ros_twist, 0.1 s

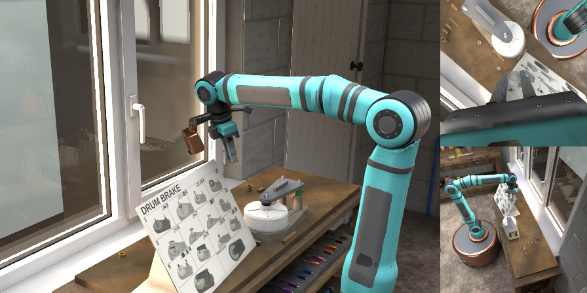R 512 -81 1011, -15 -22 -96, -83 55 0, 27. Base. Camera -388 1252 1564, 55 -78 -31, -82 -58 1

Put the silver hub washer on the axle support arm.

twist: {linear: {x: -0.098, y: -0.177, z: -0.138}, angular: {x: -0.03, y: 0.01, z: 0.57}}
gripper: {position: 0.000}
cmd_vel: {linear: {x: 0.000, y: 0.000}, angular: {z: 0.00}}
